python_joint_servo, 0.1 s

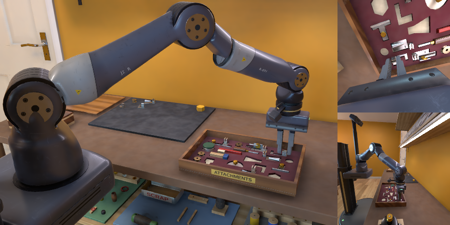R joints 44 76 38 0 66 -44, 522 -446 33, 0 0 -100, 0 100 0, 16. Torso joints 528. Base. Camera -373 -537 515, 82 43 -38, 44 -89 -6
arm.servo_j([0.767, 1.327, 0.659, 0.000, 1.154, -0.768])
arm.gripper.move(0.016)
torso.move(0.528)
base.move(0.000, 0.000, 0.000)

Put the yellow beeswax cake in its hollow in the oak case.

arm.servo_j([0.770, 1.293, 0.679, 0.017, 1.159, -0.769])
